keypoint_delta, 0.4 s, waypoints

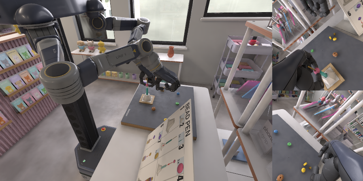R 128 378 523, 0 100 0, 99 0 -12, 15, tips 18 26 106, 17 69 108, 7 43 74, -10 40 66, -22 39 60. L 49 452 678, -7 100 -6, -89 -3 45, 6, tips 18 -32 106, 18 -61 107, 6 -43 70, -10 -41 62, -21 -40 56. Base. Camera 577, -2 58 82, 100 4 0

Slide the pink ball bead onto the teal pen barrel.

R501500500t500500500i500500500m500500500r500500499l500500500 L500512500504500498496500502t500499500i501502500m500500500r500500500l500500500 B500501500
